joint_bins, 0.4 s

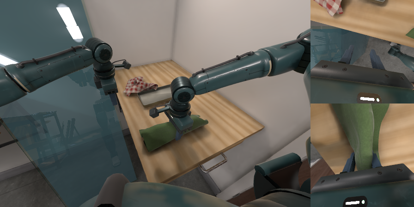R joints 111 45 -123 124 92 -67 -24, 362 -177 837, 0 -1 -100, 99 15 0, 39. L joints 91 14 -86 73 83 -92 -23, 554 41 915, 13 2 -99, -98 -14 -13, 49. Torso joints 315. Base. Head -16 42. Camera 110 -23 1250, 72 -20 -67, -27 -96 0

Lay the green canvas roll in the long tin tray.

128 128 128 128 128 128 128 72 128 128 128 128 128 128 128 114 128 128 128 128 128 128
